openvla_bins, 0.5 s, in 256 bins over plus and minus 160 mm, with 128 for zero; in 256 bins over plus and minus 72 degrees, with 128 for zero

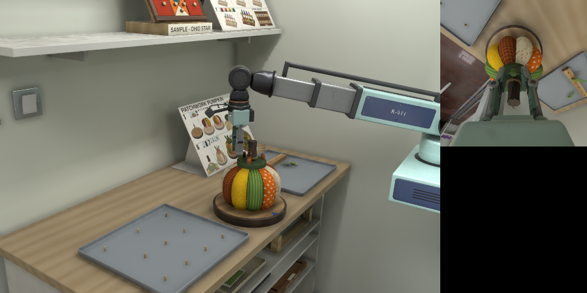R 55 6 1371, -2 95 31, -21 -31 93, 29. Base. Camera 661, 2 -95 -32

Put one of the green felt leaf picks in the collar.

128 131 129 128 128 128 116 128 128 128
